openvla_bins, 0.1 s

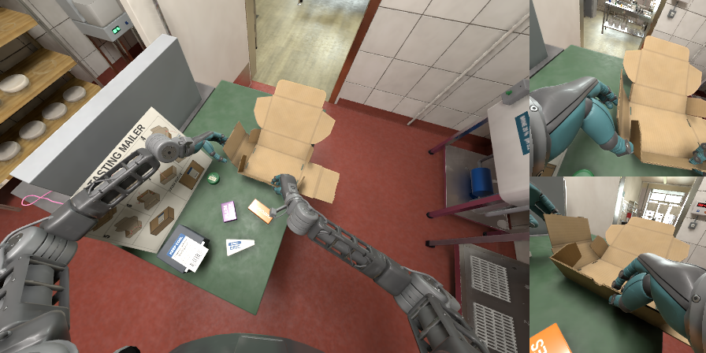R 42 34 713, -37 7 93, 16 -98 14, 0, tips 18 40 124, 24 53 125, 4 52 123, -12 51 120. L -151 -99 686, 70 41 59, -4 85 -53, 75, tips 15 -2 124, 21 -91 126, 4 -92 125, -13 -93 122. Base. Head 5 66. Camera 1567, 0 -41 -91

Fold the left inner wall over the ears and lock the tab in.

128 128 128 128 128 128 0 128 128 128 128 128 128 128 128 128 128 128 128 128 128 128 128 128 128 195 128 128 128 128 128 128 128 128 128 128 128 128 128 128 128 128 128
